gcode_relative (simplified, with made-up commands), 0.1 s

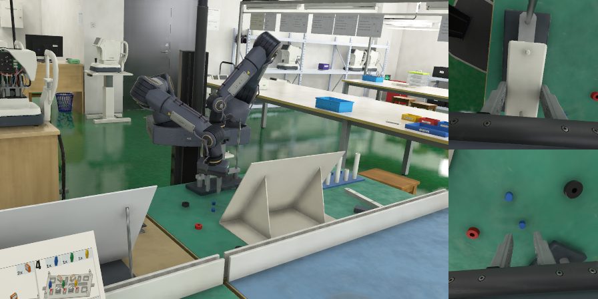R 525 -55 821, -22 13 -97, -53 -85 0, 32. L 333 12 892, -4 10 -99, 91 40 1, 51. Base. Camera 1974 -493 1389, -92 30 -26, 29 95 7

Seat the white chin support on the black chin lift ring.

T2 G91 G1 X-0.1 Y0.6 Z-3.0 A0.0 B0.0 C0.0 S41.7
